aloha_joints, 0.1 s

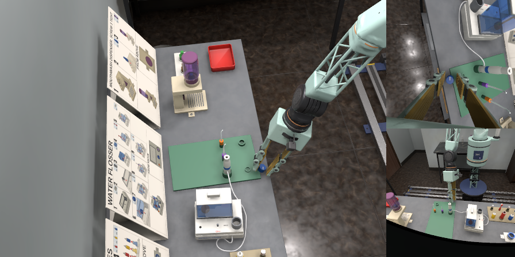R joints 20 56 103 83 11 -172, 884 -245 37, 38 6 -92, 88 -34 34, 38. Torso joints 216. Camera 1123 667 1546, 0 -59 -81, -99 9 -6
[0.352, 0.974, 1.798, 1.442, 0.192, -2.998, 0.22, 0.216]

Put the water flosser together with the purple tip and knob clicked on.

[0.352, 0.974, 1.798, 1.442, 0.192, -2.998, 0.00, 0.216]
